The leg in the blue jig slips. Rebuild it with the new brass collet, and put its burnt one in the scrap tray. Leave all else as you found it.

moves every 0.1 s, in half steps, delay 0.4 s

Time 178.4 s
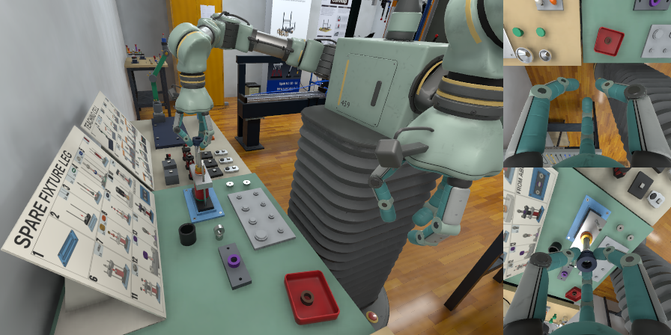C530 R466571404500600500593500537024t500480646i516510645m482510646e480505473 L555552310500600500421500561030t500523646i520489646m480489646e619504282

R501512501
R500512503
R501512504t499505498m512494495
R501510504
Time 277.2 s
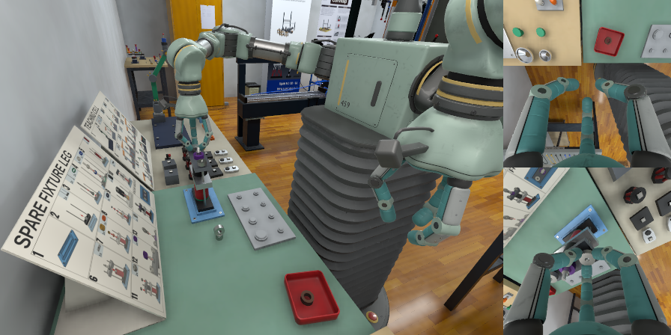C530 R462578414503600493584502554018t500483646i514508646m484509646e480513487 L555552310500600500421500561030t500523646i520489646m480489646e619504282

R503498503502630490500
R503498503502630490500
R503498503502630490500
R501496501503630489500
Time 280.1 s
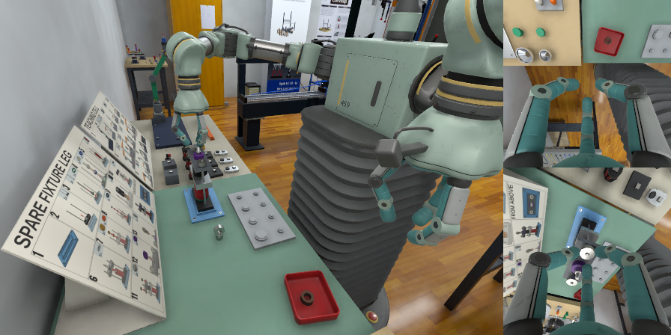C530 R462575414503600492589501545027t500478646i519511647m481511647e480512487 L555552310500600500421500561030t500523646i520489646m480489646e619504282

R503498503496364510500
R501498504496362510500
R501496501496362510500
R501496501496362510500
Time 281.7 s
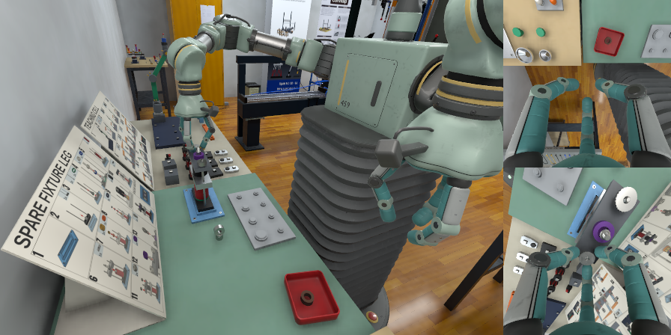C530 R462578415503600492408499460027t500478646i519511647m481511647e481505486 L555552310500600500421500561030t500523646i520489646m480489646e619504282

hold
Rt500504501i495497500m505497500
Rt500501499i497498498m503499498
Rt500505497i492495495m508496495
Rt500509495i488493493m512493493
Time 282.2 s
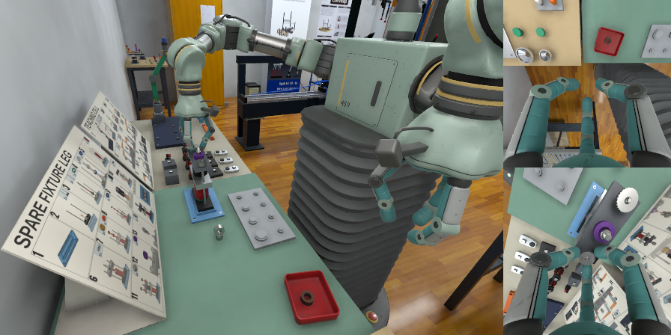C530 R462578414503600492408499461022t500481646i517510647m484509647e481505485 L555552310500600500421500561030t500523646i520489646m480489646e619504282

R501496501501524499500
R503496503503566494500
R503496503503606492500i488494494
R503496503503626489500
R503496503504630490500t500509496i487494493m511493494
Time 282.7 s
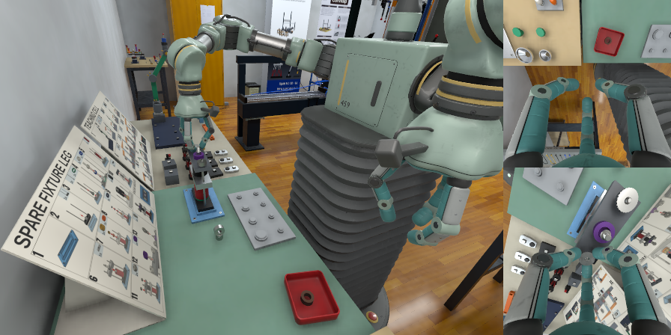C530 R462578414503600492408499461019t500482646i515509646m485508646e481505485 L555552310500600500421500561030t500523646i520489646m480489646e619504282

R501496501504630490500t500510495i485493492m513492493
R501496501503630492500t500512495i484492492m514491492
R503496503503630492500t500512494i483492491m515490491
R503496503503630492500
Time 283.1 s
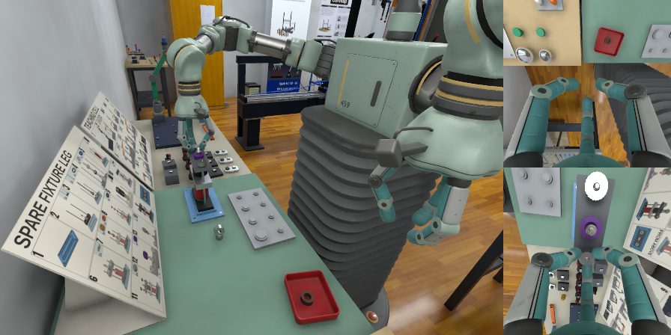C530 R462578414503600493403505523019t500482646i516508646m485509646e481507485 L555552310500600500421500562030t500523646i520489646m480489646e619504282

R503496503503630489500t500512494e499508499
R501496501503630489500
R501496501504630490500
R501496501503630492500
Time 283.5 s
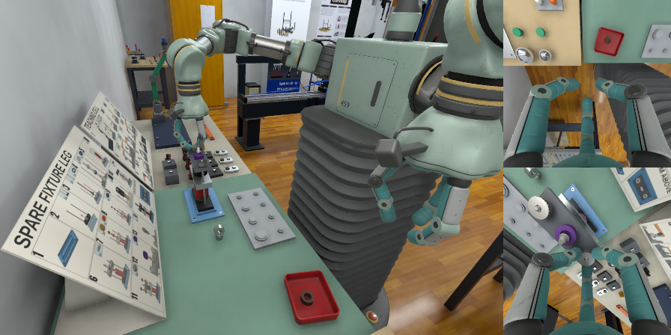C530 R462578415503600493450508586018t500482646i515508646m485508646e481509486 L555552310500600500421500562030t500523646i520489646m480489646e619504282

R501496501503630492500i485493492
R501496501502630490500
R501496501503630489500
R501496501504630490500
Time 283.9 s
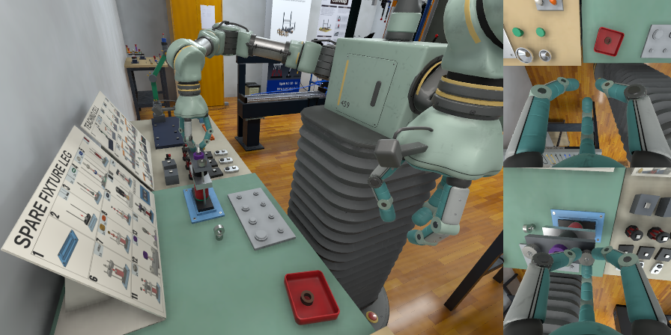C530 R462578415503600493529506596018t500482646i514508645m485508646e480511486 L555552310500600500421500561030t500523646i520489646m480489646e619504282

R501496501504630490500
R501496501503630492500
R501496501503630492500m517490490
R501496501503630492500
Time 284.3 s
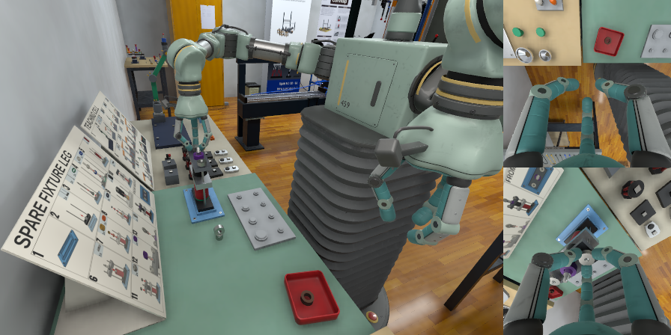C530 R462579415503600492589501545018t500483645i514508645m485508646e480514487 L555552310500600500421500561030t500523646i520489646m480489646e619504282

R501496501503630489500
R501496501502630490500
R501496501502630490500
R503496503504630490500
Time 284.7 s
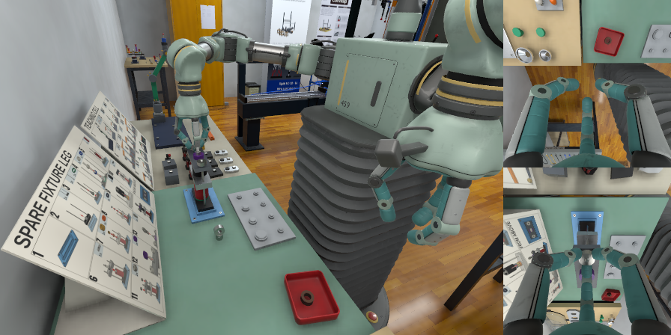C530 R462579415503600493594495467018t500483645i514508645m485508646e480518487 L555552310500600500421500561030t500523646i520489646m480489646e619504282

R501496501504630490500
R501496501503606492500
R501496501501564496500
Rt500509496i486495493m514490491
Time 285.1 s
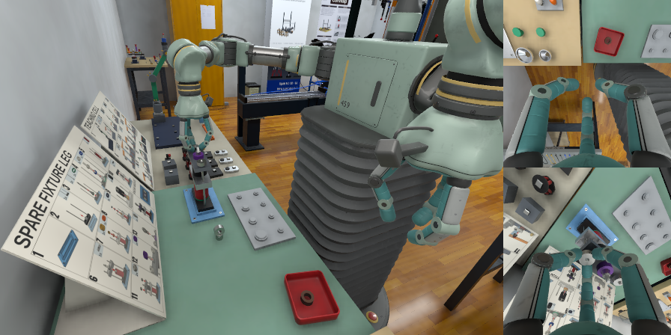C530 R462579414503600492540492409018t500483645i515508646m485509646e480522487 L555552310500600500421500561030t500523646i520489646m480489646e619504282

Rt500507497i489496495m511491493
hold
hold
R500494503499484501500t500504499i494498498m506496497
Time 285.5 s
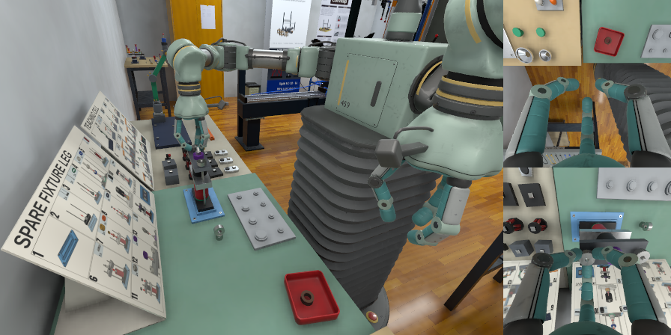C530 R462579414503600493483494402018t500483645i515508646m485509646e479524486 L555552310500600500421500561030t500523646i520489646m480489646e619504282

R501492504497464503500t500501500i499500500m501500500
R501486504497426506500t500499500i501501500m499501500
R501482504497392508500t500499499i502500499m499501499
R501480501496370510500t500499499m499501499
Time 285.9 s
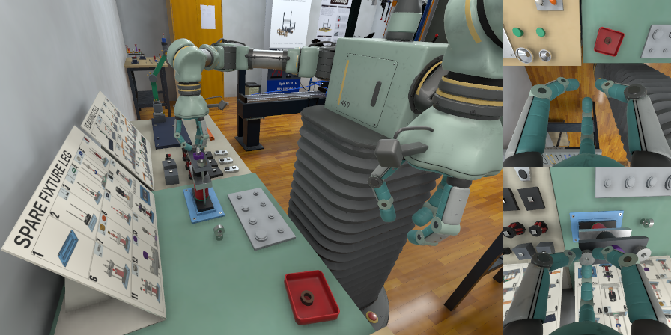C530 R462579414503600493483494402019t500482645i515509646m485508646e479524486 L555552310500600500421500561030t500523646i520489646m480489646e619504282

R501482501496364510500t500500499
R501488501496364510500t500499501i502501501m498501501
R503494503496364510500t500498502m498501501
R503498503496364510500t500498501
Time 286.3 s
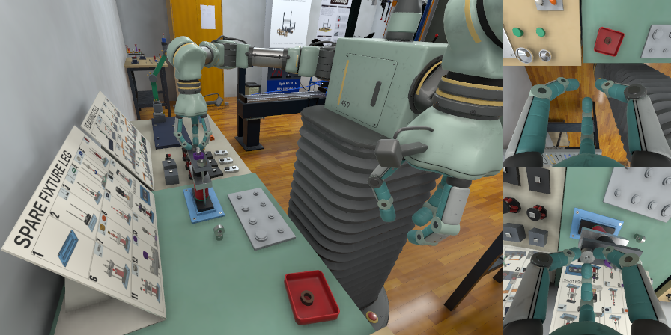C530 R462576415503600493532492406022t500481645i516510646m483509646e480520487 L555552310500600500421500561030t500523646i520489646m480489646e619504282

R503498503496362510500
R501498501496362513500m500501500
R501498501496362513500
R503496503496364510500
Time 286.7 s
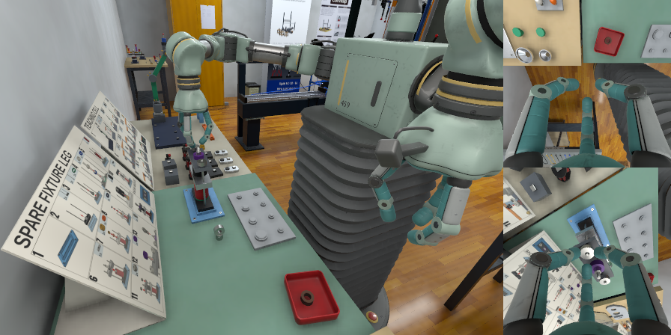C530 R462575414503600492592494462026t500479646i518510647m481510647e480515487 L555552310500600500421500561030t500523646i520489646m480489646e619504282

R501498504496364510500
R500496503496364510500
R500498503494362511500
R503498503497362511500
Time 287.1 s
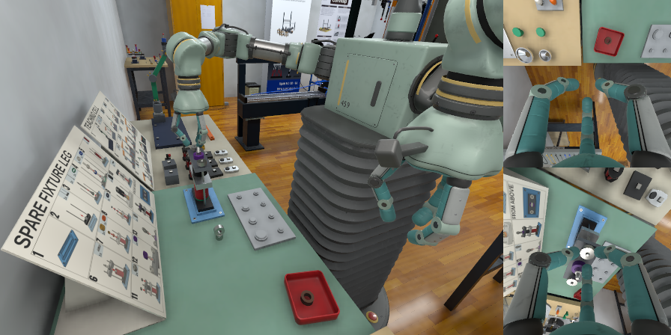C530 R462575414503600492589501545027t500478646i518511647m481511647e480512487 L555552310500600500421500561030t500523646i520489646m480489646e619504282

R503498503497362511500
R503498503497364511500
R501498501496364510500
R501496501496364510500
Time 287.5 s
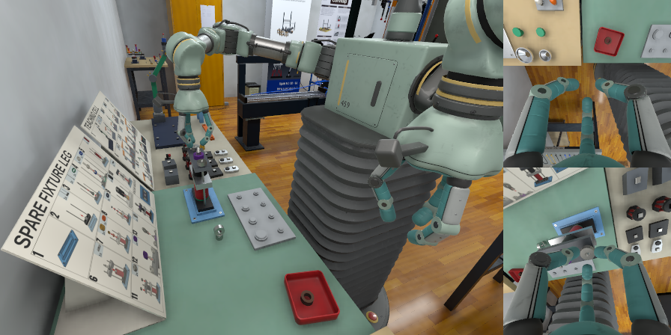C530 R462575414503600492524507597027t500478646i518511647m481511647e481509486 L555552310500600500421500561030t500523646i520489646m480489646e619504282

R501498501496362510500
R500504503496362510500
R500510503496362510500
R501514501496364510500
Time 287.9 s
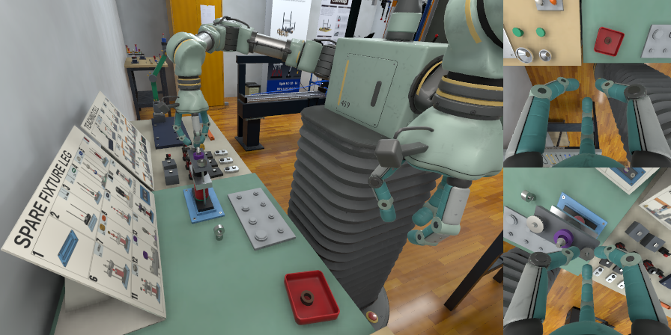C530 R462575415503600493443507582027t500478646i518511647m481511647e481506486 L555552310500600500421500561030t500523646i520489646m480489646e619504282

R503516503496370510500
R503510503496410507500
R501504504499456504500
hold
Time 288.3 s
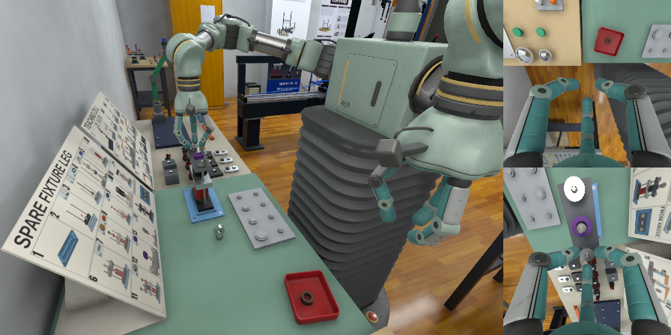C530 R462576415503600493401504510027t500478646i518511647m481511647e481505485 L555552310500600500421500561030t500523646i520489646m480489646e619504282

R501498501
R501498501500500500500
hold
hold
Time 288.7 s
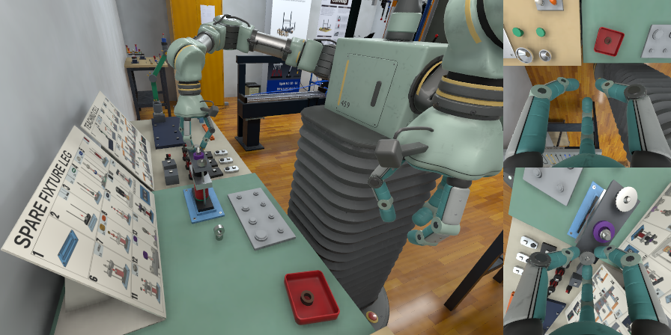C530 R462578415503600492408500461027t500478646i518511647m481511647e481505485 L555552310500600500421500561030t500523646i520489646m480489646e619504282

Rt500503501i496498500m504498500
Rt500504501i495497500m504497500
Rt500505500m505497500
Rt500502498i496498498m503498498
Rt500506497i491495495m508496496
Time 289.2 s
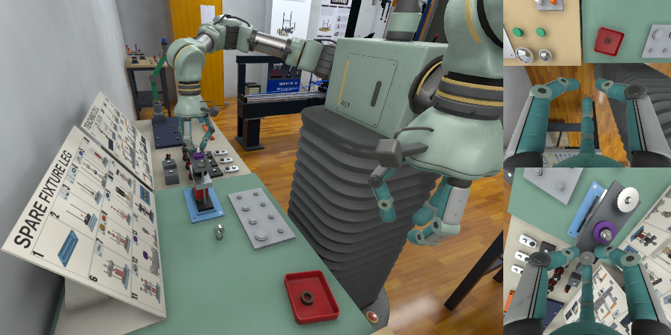C530 R462578415503600492408500460027t500479646i518510647m481511647e481505485 L555552310500600500421500561030t500523646i520489646m480489646e619504282

Rt500509495i487492492m512493493
R503496503500508500500
R503496503501546496500
R503496503502588493500i489493494m510494494
R503496503503618492500m510493494
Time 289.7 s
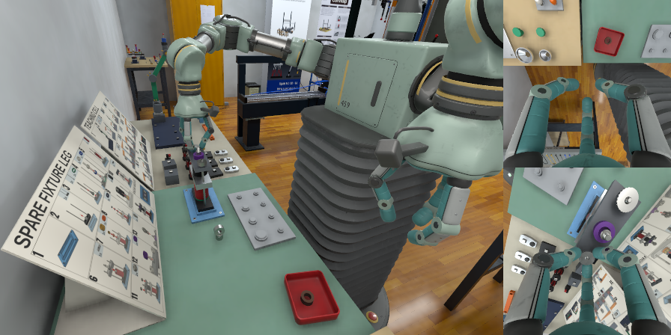C530 R462578414503600492408500460019t500482646i515509647m485509646e481505485 L555552310500600500421500561030t500523646i520489646m480489646e619504282

R503496503503628492500
R503496503504630490500t500510496i486493493m511492494
R503496503503630489500t500511495i485492492m513491493
R503496503503630489500t500513494i483491490m514490491
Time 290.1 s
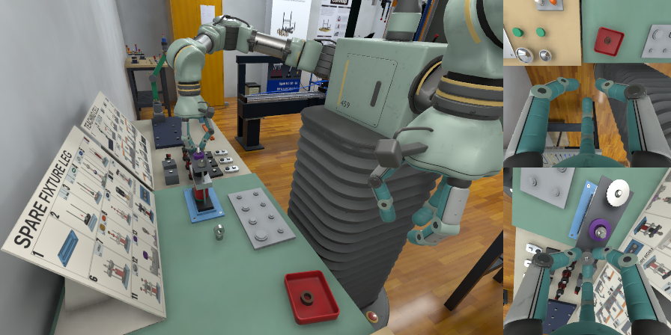C530 R462579415503600492400502493019t500482646i515508646m486509646e481506485 L555552310500600500421500562030t500523646i520489646m480489646e619504282

R501496501503630492500
R501496501504630490500i484491491
R501496501504630490500
R501496501504630490500
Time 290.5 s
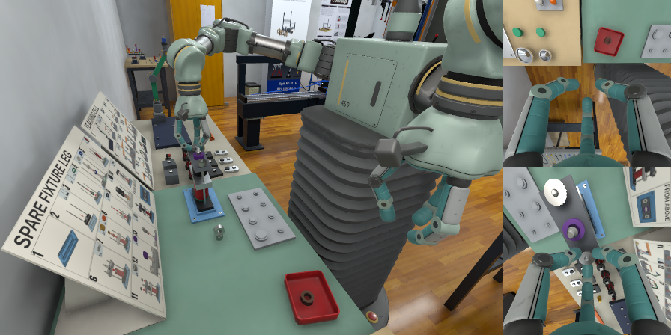C530 R462579415503600493426507567018t500482646i515508646m486509646e481509486 L555552310500600500421500562030t500523646i520489646m480489646e619504282

R501496501503630492500
R501496501503630492500
R501496501502630490500
R501496501503630489500
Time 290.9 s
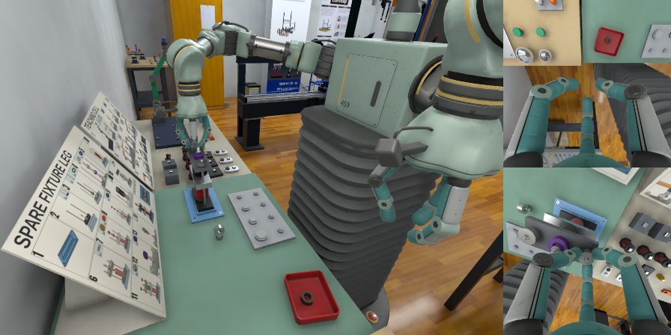C530 R462579415503600493498507600018t500482646i514508646m486509646e480511486 L555552310500600500421500561030t500523646i520489646m480489646e619504282

R501496501503630489500
R501496501504630490500
R503498503504630490500
R503496503503630492500i486491492m514489491e499514499
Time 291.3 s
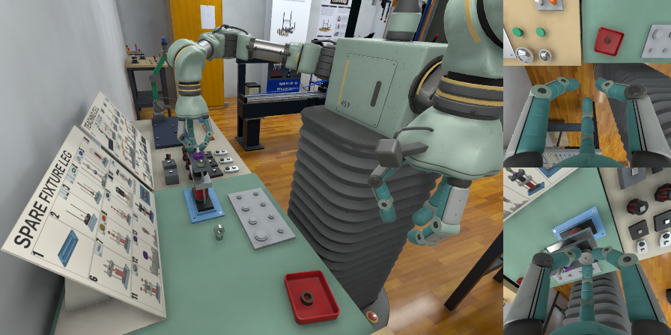C530 R462579415503600492571503570018t500482646i514508646m486509646e480514487 L555552310500600500421500561030t500523646i520489646m480489646e619504282

R501498504503630492500
R500496503502630490500t500511495i488492494m512490492
R500496503503630489500t500509496i490493495m510491493
R500496503503630489500t500510495i488491493m512490492
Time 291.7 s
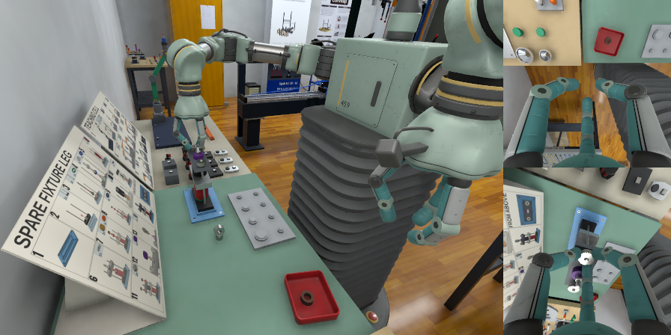C530 R462579414503600493600497496018t500482646i514508645m486509646e480517487 L555552310500600500421500561030t500523646i520489646m480489646e619504282

R501498504504630490500t500512495i486490492m514489491
R501498504503630492500t500512494i485490491m515488490
R503498503503624492500
R501496504502586493500
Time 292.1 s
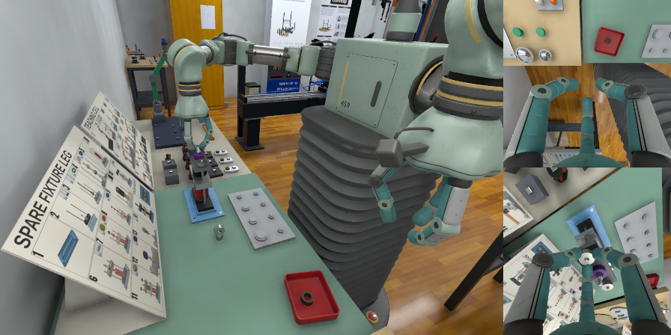C530 R462579414503600493566492425018t500482646i515509646m485509646e480521487 L555552310500600500421500561030t500523646i520489646m480489646e619504282

hold
Rt500510496i488491493m512490492
Rt500511495i486490491m514489491
Rt500512495i485489491
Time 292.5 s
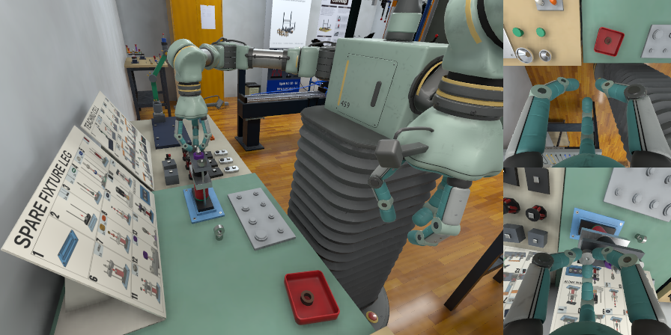C530 R462579414503600493493493400018t500483645i514509646m486509646e479525487 L555552310500600500421500561030t500523646i520489646m480489646e619504282

Rt500509496i488492493m511491493
R501496504499486501500t500503499i496497498m504497498
R501492504499464504500t500499500i501500500m499500500
R503486503497426506500t500498500i502501500m498501500
R503482503497392508500t500498500
R503480503496372510500
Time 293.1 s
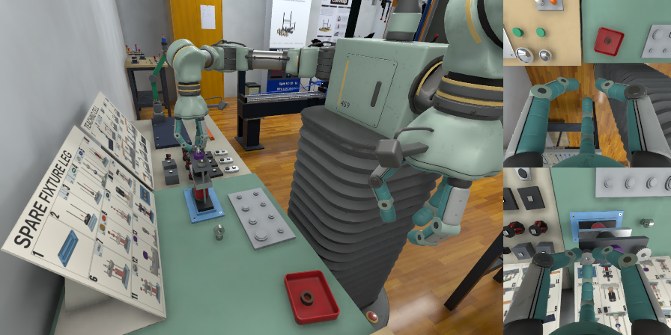C530 R462579414503600493484493402018t500483646i515509646m486509646e479525487 L555552310500600500421500561030t500523646i520489646m480489646e619504282

R500482503496364510500i501500500m499501500
R501486501496364510500t500499500i502501500m498501500
R501492501496362510500
R503496503496362510500t500499500
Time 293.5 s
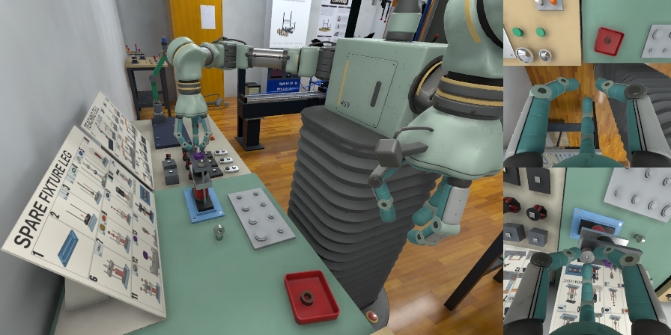C530 R462577415503600493532492405023t500480646i517510646m484510646e480520487 L555552310500600500421500562030t500523646i520489646m480489646e619504282

R503498503497362511500
R501498501494364511500
R501498501496364510500
R500498503496364510500
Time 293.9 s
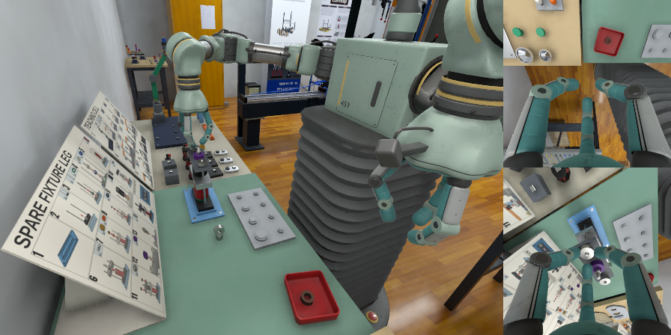C530 R462575415503600493592494462026t500479646i518511646m482511646e480516487 L555552310500600500421500561030t500523646i520489646m480489646e619504282

R501498504497362511500t500499500
R503498503494362511500
R503496503494362511500
R501498501496364510500
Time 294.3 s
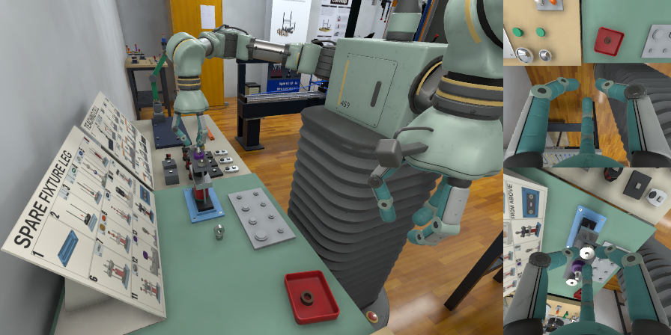C530 R462575415503600493589500545027t500479646i519511646m482511646e480512487 L555552310500600500421500561030t500523646i520489646m480489646e619504282

R500496503496364510500
R500498503496364510500
R503498503496362510500
R501498501496362513500
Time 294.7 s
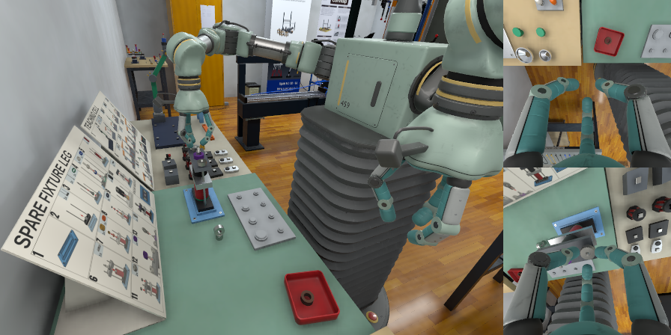C530 R462575415503600492524507597027t500478646i519511646m482511646e481509487 L555552310500600500421500562030t500523646i520489646m480489646e619504282

R501498501494362511500
R501504501496364510500
R503510503496364510500
R503514503497364511500
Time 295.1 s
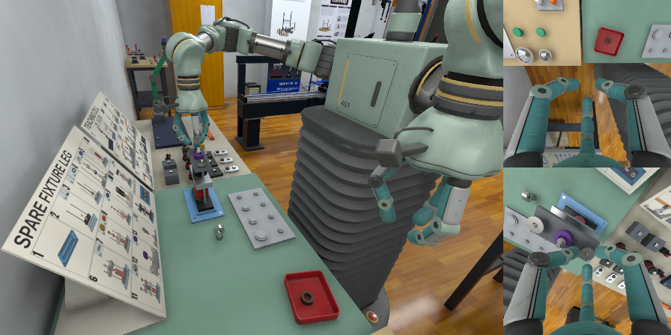C530 R462575415503600493443508582027t500478646i519511646m482511646e481506486 L555552310500600500421500561030t500523646i520489646m480489646e619504282

R503516503496370510500
R501510501498410507500
R500506503499456504500
R500500503
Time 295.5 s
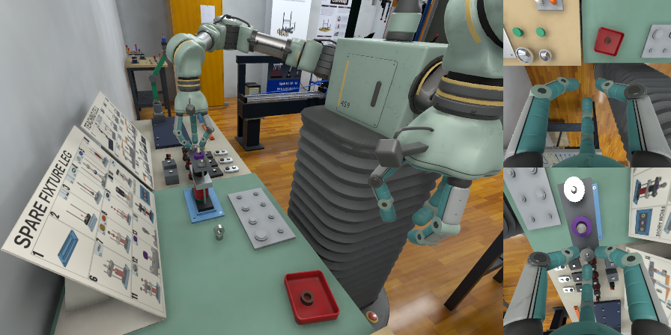C530 R462576415503600492401504510027t500478646i519511646m482511646e481506486 L555552310500600500421500561030t500523646i520489646m480489646e619504282

hold
hold
Rt500503500i497498500m502498500
Ri496497500m503498500
